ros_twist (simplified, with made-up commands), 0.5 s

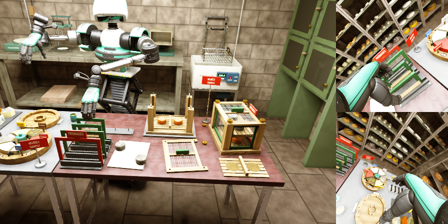R 520 -204 411, 0 0 -100, 100 -1 0, 96, tips 15 -12 123, 21 106 124, 4 106 125, -13 107 122, -28 104 102. L 632 169 194, 0 0 -100, -99 -15 0, 63, tips 15 -8 125, 21 -86 126, 4 -85 126, -12 -86 122, -27 -85 110. Base. Camera 1508 832 766, -85 -24 -47, -28 96 3

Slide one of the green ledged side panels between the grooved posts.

right_twist: {linear: {x: 0.000, y: 0.000, z: 0.000}, angular: {x: 0.00, y: 0.00, z: 0.00}}
right_gripper: {position: 0.096}
right_thumb: {thumb_x: 0.000, thumb_y: 0.000, thumb_z: 0.000}
right_index: {index_x: 0.000, index_y: 0.000, index_z: 0.000}
right_middle: {middle_x: 0.000, middle_y: 0.000, middle_z: 0.000}
right_ring: {ring_x: 0.000, ring_y: 0.000, ring_z: 0.000}
right_little: {little_x: 0.000, little_y: 0.000, little_z: 0.000}
left_twist: {linear: {x: 0.000, y: 0.000, z: 0.000}, angular: {x: 0.00, y: 0.00, z: 0.00}}
left_gripper: {position: 0.032}
left_thumb: {thumb_x: 0.000, thumb_y: -0.016, thumb_z: 0.000}
left_index: {index_x: 0.000, index_y: 0.026, index_z: 0.000}
left_middle: {middle_x: 0.000, middle_y: 0.025, middle_z: 0.000}
left_ring: {ring_x: 0.000, ring_y: 0.025, ring_z: -0.002}
left_little: {little_x: 0.000, little_y: 0.018, little_z: 0.000}
cmd_vel: {linear: {x: 0.000, y: 0.000}, angular: {z: 0.000}}
